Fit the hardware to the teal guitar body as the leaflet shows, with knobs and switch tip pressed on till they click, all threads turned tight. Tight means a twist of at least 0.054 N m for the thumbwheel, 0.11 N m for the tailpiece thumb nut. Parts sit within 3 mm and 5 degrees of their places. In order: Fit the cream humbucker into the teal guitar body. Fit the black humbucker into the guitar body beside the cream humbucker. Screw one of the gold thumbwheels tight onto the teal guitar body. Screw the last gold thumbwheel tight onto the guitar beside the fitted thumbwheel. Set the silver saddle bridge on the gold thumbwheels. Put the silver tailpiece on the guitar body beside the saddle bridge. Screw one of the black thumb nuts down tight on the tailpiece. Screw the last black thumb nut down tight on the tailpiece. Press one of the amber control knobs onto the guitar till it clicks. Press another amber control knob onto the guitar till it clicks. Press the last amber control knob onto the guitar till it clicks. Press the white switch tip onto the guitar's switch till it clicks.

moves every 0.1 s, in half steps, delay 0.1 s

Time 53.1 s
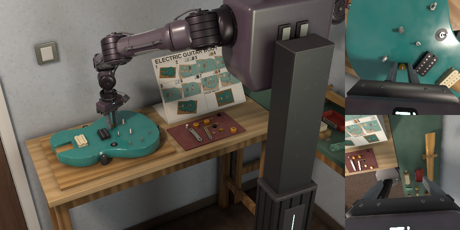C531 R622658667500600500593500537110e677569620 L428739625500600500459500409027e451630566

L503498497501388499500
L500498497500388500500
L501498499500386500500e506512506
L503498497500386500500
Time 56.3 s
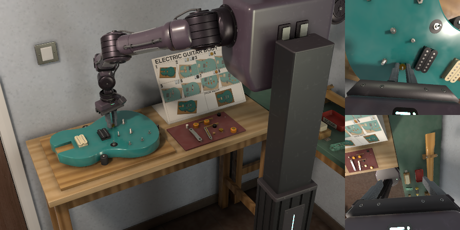C531 R622658667500600500593500537110e677569620 L428740625500600500413500451018e450626568

L503498497500612500500
L503498497500612500500
L503498497500614500500
L503498497500614500500
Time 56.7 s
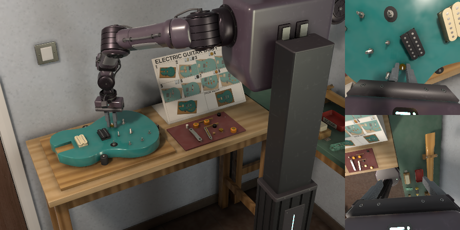C531 R622658667500600500593500537110e677569620 L428740625500600500403500524018e450624570

L503498497501614501500
L503498497500610500500
L503498497500574500500
L503498497500528500500
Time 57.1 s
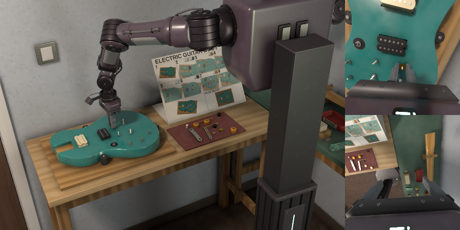C531 R622658667500600500593500537110e677569620 L428740625500600500454500589018e450619573

hold
hold
L503498497500498500510
L503498497500498500508
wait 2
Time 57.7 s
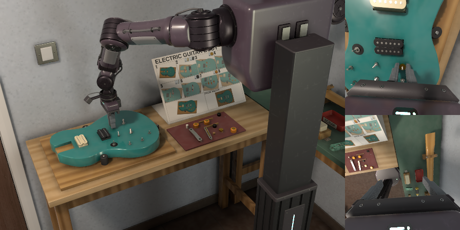C531 R622658667500600500593500537110e677569620 L428740625500600500456500590018e451619573

hold
hold
L500498500501482501500
L500498500501438501500
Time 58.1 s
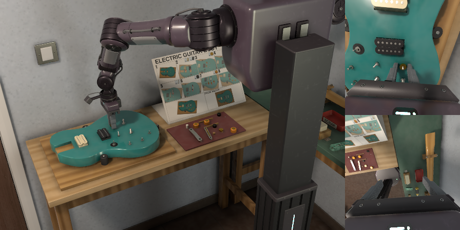C531 R622658667500600500593500537110e677569620 L428740625500600500451500587026e450619573

L500498497500402500500
L500498497500388500500
L503498497500386500500
L503500497500386500500
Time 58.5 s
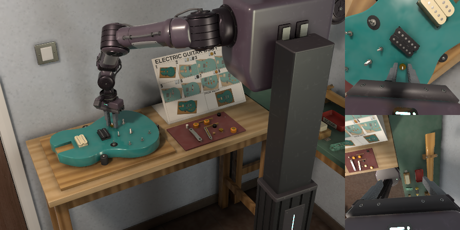C531 R622658667500600500593500537110e677569620 L428739625500600500403500525026e450623570

L500500497500388500500
L500498497500388500500
L501498499500386500500
L501498499500386500500
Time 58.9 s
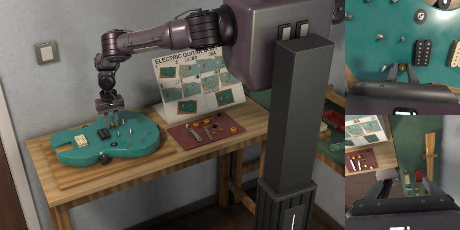C531 R622658667500600500593500537110e677569620 L428740625500600500412500452026e450627568

L501498499500388500500
L501498499501388501500e504512499
L503498497501386501500
L503498497500386500500
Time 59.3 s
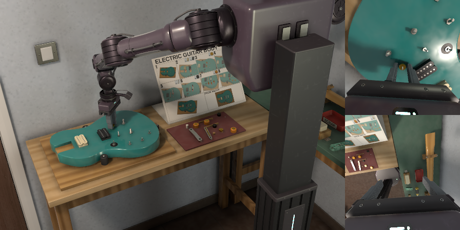C531 R622658667500600500593500537110e677569620 L428740625500600500491500400026e451631566

L501498499501388499500
L501498499501388499500
L500498497500386500500
L503500497500386500500
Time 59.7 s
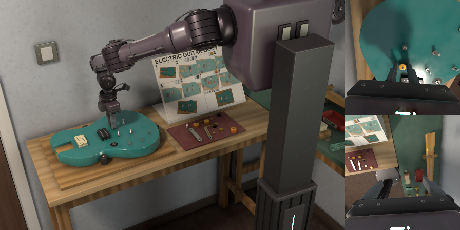C531 R622658667500600500593500537110e677569620 L428739625500600500570500429026e452635564

L503500497500388500500
L503498497499388499500
L501496499500388500500
L501498499500386500500
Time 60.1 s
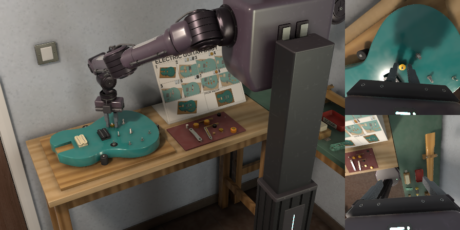C531 R622658667500600500593500537110e677569620 L428740625500600500600500496026e453638563

L501498499500404500474e506508506
L503498497500450500500
hold
L501498499500498500500
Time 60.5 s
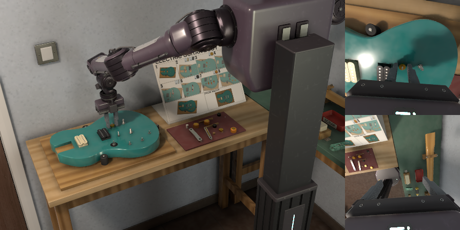C531 R622658667500600500593500537110e677570620 L428740625500600500587500549022e454640562

hold
hold
L501498499500520500500
L501498499500564500500
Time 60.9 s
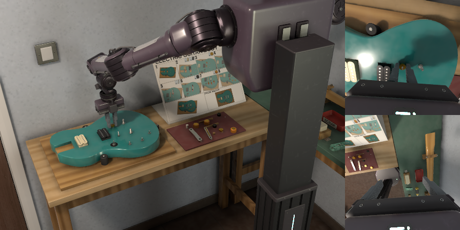C531 R622658667500600500593500537110e677570620 L428740625500600500588500548018e454640563

L501498499501598501500
L501498499501610501500
L501498499500612500500
L503498497500614500500
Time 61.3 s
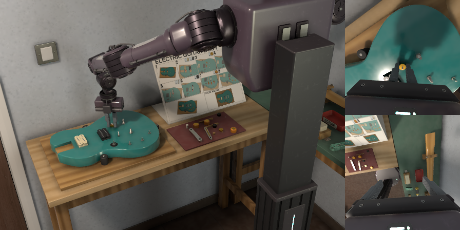C531 R622658667500600500593500537110e677569620 L428740625500600500597500477018e453638563

L503498497501614501500
L503498497501614501500
L503498497500612500500
L503498497500612500500e498480518
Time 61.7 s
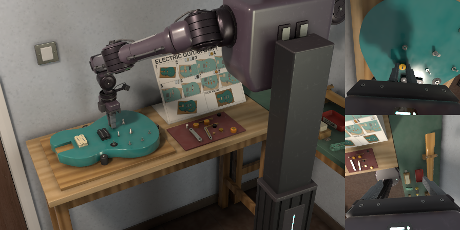C531 R622658667500600500593500537110e677570620 L428740625500600500545500411018e452635564

L504498499501614501500
L503498497501614501500
L503498497500614500500
L503498497500614500500
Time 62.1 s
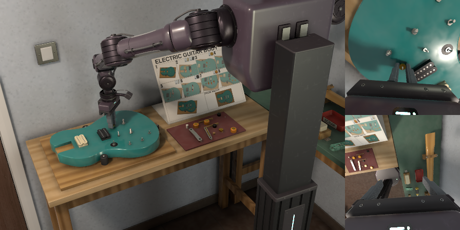C531 R622658667500600500593500537110e677569620 L428740625500600500461500408018e451630566

L503498497500614500500
L503498497500612500500
L503498497500612500500
L503498497500614500500
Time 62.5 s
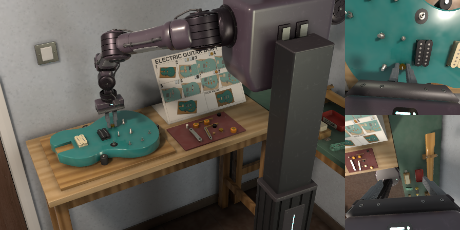C531 R622658667500600500593500537110e677570620 L428740625500600500402500481018e450626568

L503498497500614500500
L503498497500612500500e504480524
L503498497500614500500
L503498497499614501500
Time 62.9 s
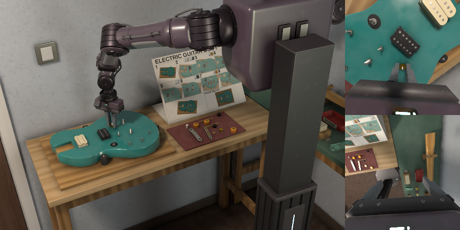C531 R622658667500600500593500537110e677569620 L428740625500600501422500563018e450621571

L503498497499594501500
L503498497500550500500
hold
L503498497500502500500
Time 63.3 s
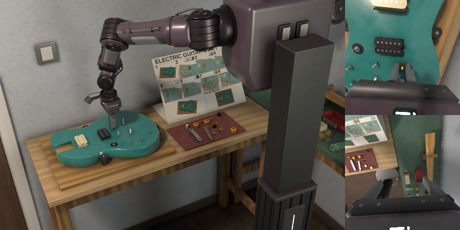C531 R622658667500600500593500537110e677569620 L428740625500600500456500590018e450619573

hold
hold
L503498497500498500510
L503498497500498500509
hold
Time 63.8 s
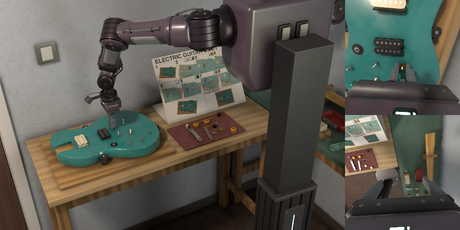C531 R622658667500600500593500537110e677569620 L428740625499600500456500590018e450619573

hold
hold
hold
L499498499500482500500
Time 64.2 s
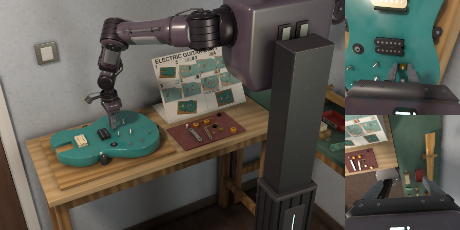C531 R622658667500600500593500537110e677569620 L428740625500600500456500590027e450619573

L500498500500438500500
L501500499500402500500
L501500496500388500500
L501498496501386499500
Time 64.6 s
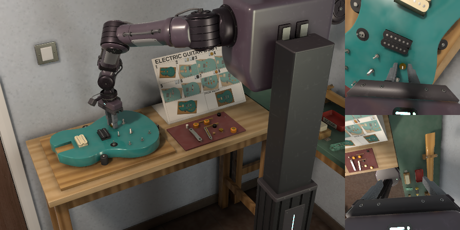C531 R622658667500600500593500537110e677569620 L428740625500600500417500555027e450622571

L500498497501388499500
L500498497500388500500
L501498499500386500500
L501498499500386500500
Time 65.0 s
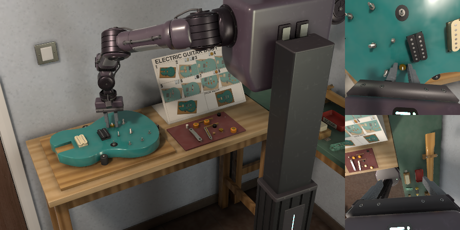C531 R622658667500600500593500537110e677569620 L428740625500600500402500483027e450626569

L501498499500388500500
L501498499500388500500
L503498497500386500500
L503498497500386500500e506514503
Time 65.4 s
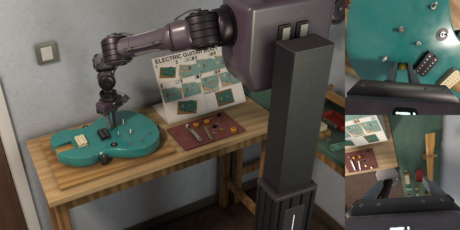C531 R622658667500600500593500537110e677569620 L428740625500600500450500414027e451630566

L500498497500388500500
L501498499500388500500
L503500497500386500500
L501498499500386500500
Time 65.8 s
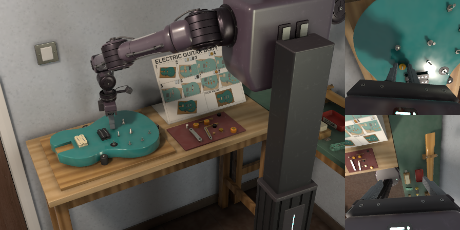C531 R622658667500600500593500537110e677569620 L428740625500600500533500406027e451633565

L501498499500388500500
L501498499500388500500
L503498497500386500500
L503498497500386500500
